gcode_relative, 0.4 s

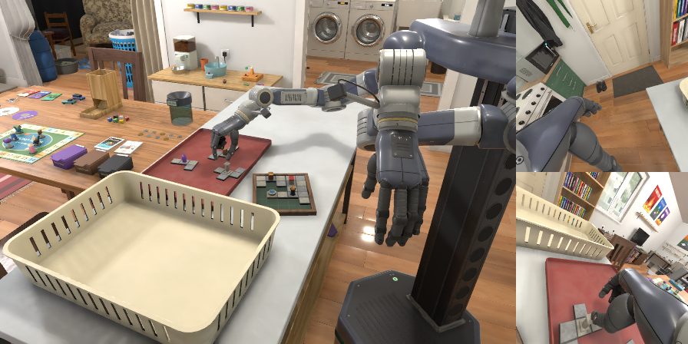R 598 -372 75, 26 17 -95, 96 9 27, 15, tips 15 25 125, 15 68 126, 7 43 74, -10 41 66, -21 39 59. L 506 293 284, 10 -6 -99, -36 -93 2, 96, tips 15 12 123, 21 -106 124, 4 -106 125, -13 -107 122, -28 -104 102. Base. Camera 855 699 659, -29 -81 -51, -94 34 -1

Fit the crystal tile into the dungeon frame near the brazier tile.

T1 G91 G1 X49.3 Y-58.9 Z1.1 A5.0 B7.4 C-30.8 S15.1
